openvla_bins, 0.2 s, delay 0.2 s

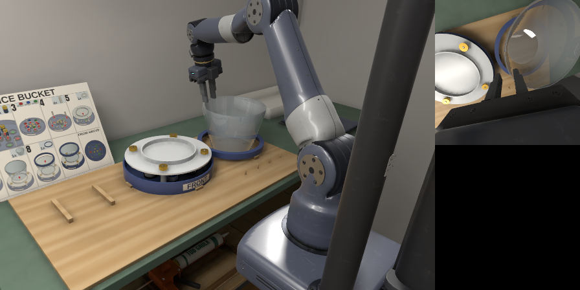R -29 -167 1168, 11 83 55, 70 -46 55, 27. Base. Camera 583, 4 -90 -42

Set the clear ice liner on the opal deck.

129 133 131 128 128 128 63 128 128 128
